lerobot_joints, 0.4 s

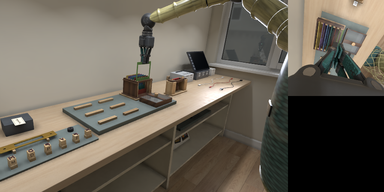R joints 135 40 22 80 -48 -67 -68, 832 -495 257, 2 1 -100, -98 21 -2, 1. Torso joints 594. Camera 265 543 424, 45 -84 -32, -87 -49 7
{"j1.pos": 135.3, "j2.pos": 40.3, "j3.pos": 21.7, "j4.pos": 79.5, "j5.pos": -47.7, "j6.pos": -66.9, "j7.pos": -68.2, "grip.pos": 1, "t1.pos": 594.1}

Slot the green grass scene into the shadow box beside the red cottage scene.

{"j1.pos": 130.7, "j2.pos": 40.5, "j3.pos": 21.2, "j4.pos": 81.1, "j5.pos": -49.6, "j6.pos": -61.7, "j7.pos": -66.8, "grip.pos": 0, "t1.pos": 594.4}
